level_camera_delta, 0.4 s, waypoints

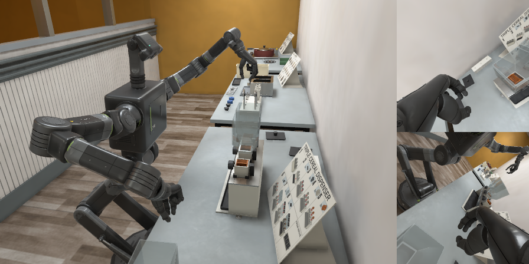R -112 583 728, 20 98 -1, 14 -2 99, 15, tips 15 33 123, 23 63 124, 6 63 124, -10 40 65, -21 39 59. L 237 377 1558, -12 99 1, -95 -12 28, 23, tips 15 -27 124, 24 -66 125, 6 -66 125, -10 -40 66, -22 -39 60. Base. Camera 831, -2 40 92, 100 4 0

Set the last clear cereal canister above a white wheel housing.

R463565485501505523510t500494501i500504501m500503500r500500500l500500500 L502501499500500500500t500500500i500500500m500500500l500500500 B500500500
